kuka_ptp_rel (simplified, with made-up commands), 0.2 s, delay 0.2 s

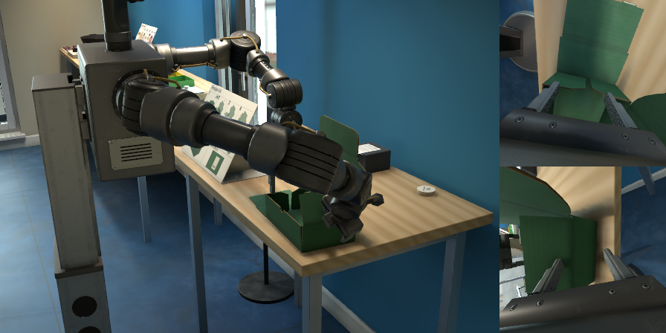R joints 79 55 -111 101 -20 13 -56, 526 -224 83, 21 71 -67, 27 -70 -66, 75. L joints 94 5 -115 92 -65 4 89, 502 54 88, 0 0 -100, 100 4 0, 84. Torso joints 847. Base. Camera -93 -1437 739, 29 89 -34, 95 -32 -3

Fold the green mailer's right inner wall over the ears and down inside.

R: PTP_REL {A1 2.83, A2 -5.29, A3 -1.19, A4 3.13, A5 -7.25, A6 -12.84, A7 6.98}
L: PTP_REL {A1 -0.03, A2 0.01, A3 -0.03, A4 -0.07, A5 0.03, A6 0.01, A7 -0.07}
L: GRIP(84.0)
